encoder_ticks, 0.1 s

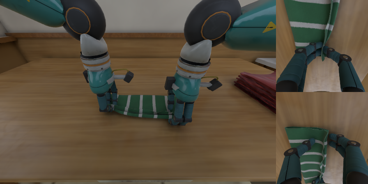R joints 61 44 -65 109 -116 88 74, 392 -114 818, 4 1 -100, -100 0 -4, 37, tips 0 -27 145, 12 26 146, -12 27 146. L joints 91 43 -101 103 -98 61 -101, 416 94 823, 5 -1 -100, -100 4 -5, 0, tips 0 9 145, 12 -5 146, -12 -5 145. Torso joints 488. Base. Head 0 38. Camera 194 0 1058, 79 0 -62, 0 -100 0
2741,2546,1305,3289,733,3051,2895,37,0,-27,145,12,26,146,-12,27,146,3083,2539,904,3225,935,2742,898,0,0,9,145,12,-5,146,-12,-5,145,488,0,0,2048,2047,2481

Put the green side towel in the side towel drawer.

2740,2546,1304,3286,728,3047,2893,27,0,-22,145,12,22,146,-12,21,146,3085,2540,904,3226,935,2743,898,0,0,-17,129,12,16,135,-12,13,135,488,0,0,2048,2047,2480
